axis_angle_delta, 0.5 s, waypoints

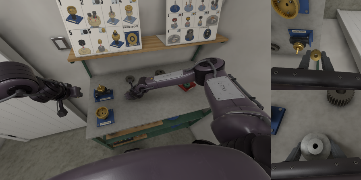R 572 -60 883, 54 18 -82, 31 -95 0, 70. L 488 245 1080, 52 1 -85, 1 100 1, 28. Base. Head -12 51. Camera 131 -15 1497, 61 -13 -78, -21 -98 0

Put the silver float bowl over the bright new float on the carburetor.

right position: 0.4 1.7 9.3; rotation: 0.07 -0.04 1.00 1.1; gripper: 6.1
left position: 0.0 0.0 0.0; gripper: 1.6
base: 0.0 0.0 0.0
head: 0.1 0.0
